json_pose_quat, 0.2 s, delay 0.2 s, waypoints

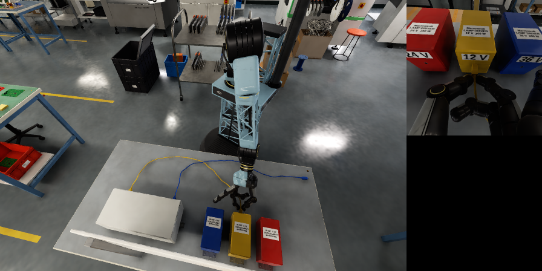R 645 415 855, 67 35 -66, 46 -89 0, 3, tips 0 -14 175, 30 126 156, 0 13 178, -30 -25 119. Base. Camera 946 438 1712, -48 -40 -78, -62 78 -2
{"arm": {"position": [0.645, 0.415, 0.855], "rotation": [0.100, -0.884, -0.214, -0.403], "gripper": 0.003, "thumb": [0.000, -0.014, 0.175], "index": [0.030, 0.126, 0.156], "middle": [0.000, 0.013, 0.178], "ring": [-0.030, -0.025, 0.119]}, "base": [0.000, 0.000, 0.000]}

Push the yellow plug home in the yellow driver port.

{"arm": {"position": [0.645, 0.414, 0.855], "rotation": [0.099, -0.885, -0.212, -0.403], "gripper": 0.000, "thumb": [0.000, -0.011, 0.172], "middle": [0.000, 0.013, 0.176]}, "base": [0.000, 0.000, -0.001]}
